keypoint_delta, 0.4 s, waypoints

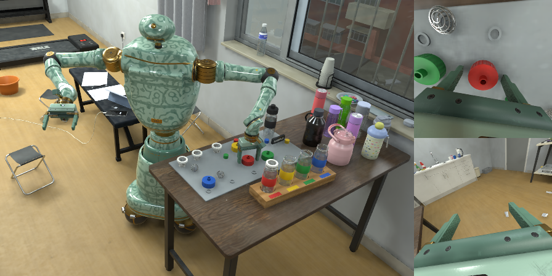R -590 864 1388, 7 30 -95, -100 1 -7, 110. L 263 1062 1490, 0 100 -1, -95 0 -31, 85. Base. Camera 1840, 3 54 84, 100 -6 0

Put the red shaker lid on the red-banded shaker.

R500500500 L500500499535500512465500490 B500500500
